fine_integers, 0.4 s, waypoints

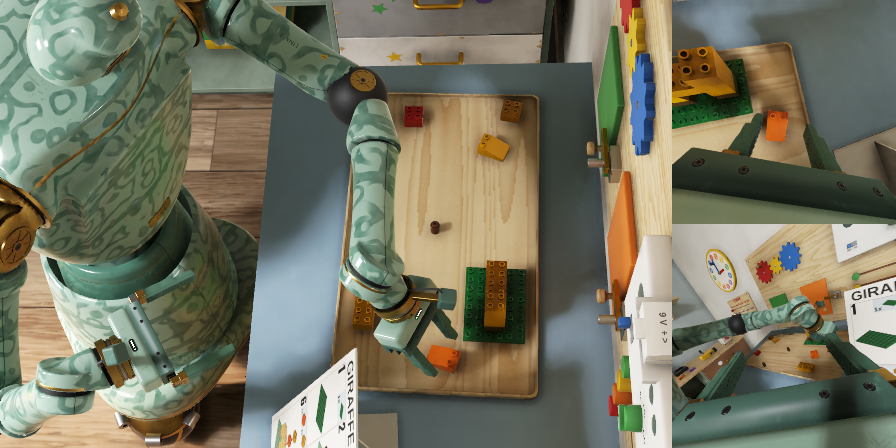R 443 -179 978, 48 88 -7, 86 -48 -17, 110. L 700 5 773, 48 2 -87, 5 -100 0, 57. Base. Camera 1046 -554 2356, -33 37 -87, 84 53 -10
44268,-17858,97843,-16673,-8104,-14068,11000,69960,468,77260,-30272,-685,-7836,5733,0,0,0

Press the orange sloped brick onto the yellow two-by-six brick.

44271,-17853,97830,-16672,-8110,-14073,11000,69203,580,77049,-30143,-1688,-7620,5733,-2,2,2
